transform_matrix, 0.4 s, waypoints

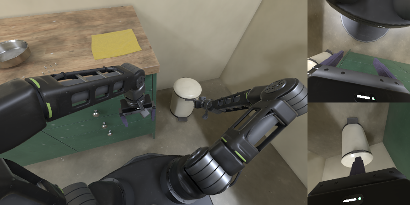R 508 -465 451, 68 -7 -73, 11 99 0, 0. L 324 -30 706, -3 0 -100, 1 100 0, 110. Camera 41 -21 1236, 56 -15 -82, -26 -97 0
right matrix: -0.724 0.106 0.682 0.508 0.076 0.994 -0.073 -0.465 -0.686 -0.001 -0.728 0.451; gripper: 0.000
left matrix: -1.000 0.008 -0.025 0.324 0.008 1.000 0.000 -0.030 0.025 0.000 -1.000 0.706; gripper: 0.110

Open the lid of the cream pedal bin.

right matrix: -0.724 0.105 0.682 0.524 0.075 0.994 -0.073 -0.465 -0.686 -0.001 -0.728 0.352
left matrix: -1.000 0.008 -0.025 0.325 0.008 1.000 0.000 -0.030 0.025 0.000 -1.000 0.706
